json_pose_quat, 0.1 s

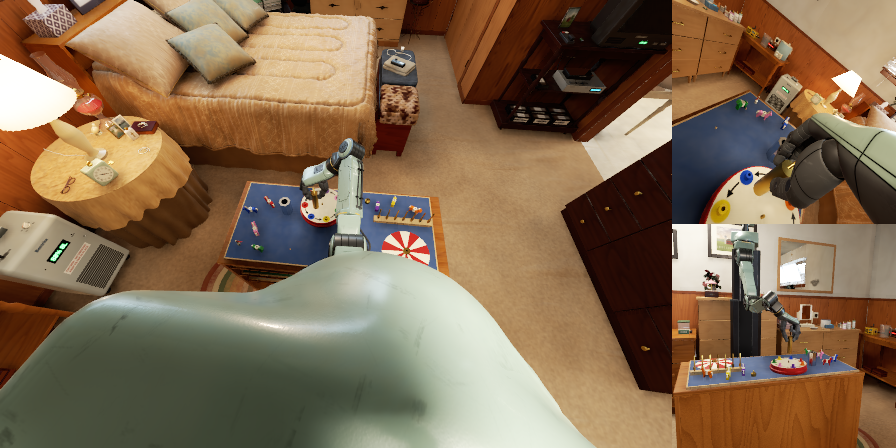R 551 305 937, -3 6 -100, -33 94 7, 18, tips 20 36 149, 31 72 150, 8 73 150, -14 52 67. Base. Head 21 62. Camera 69 24 1696, 45 17 -88, 37 -93 0
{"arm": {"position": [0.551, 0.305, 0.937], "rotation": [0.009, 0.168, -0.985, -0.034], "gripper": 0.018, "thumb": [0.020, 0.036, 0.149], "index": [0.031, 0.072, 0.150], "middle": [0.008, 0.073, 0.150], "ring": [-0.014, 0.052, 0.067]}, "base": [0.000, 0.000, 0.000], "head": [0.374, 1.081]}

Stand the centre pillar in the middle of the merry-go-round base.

{"arm": {"position": [0.582, 0.298, 0.931], "rotation": [0.004, 0.207, -0.978, -0.030], "gripper": 0.003, "thumb": [0.021, 0.053, 0.144], "index": [0.030, 0.064, 0.148], "middle": [0.007, 0.064, 0.146]}, "head": [0.372, 1.081]}
